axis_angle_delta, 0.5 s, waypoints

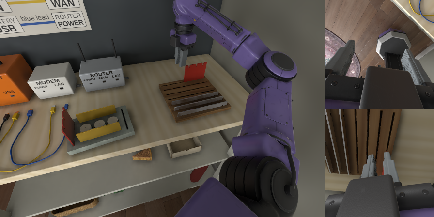R 504 -509 151, 0 1 -100, 99 -12 0, 18. L 511 297 264, 0 0 -100, 0 -100 0, 94. Base. Head -42 46. Camera 110 -54 486, 52 -47 -72, -67 -74 0

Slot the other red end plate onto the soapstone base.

right position: -1.5 -10.5 -1.8; rotation: -0.01 0.00 -1.00 17.3
left position: 0.0 0.0 0.0
base: 0.0 0.0 0.0
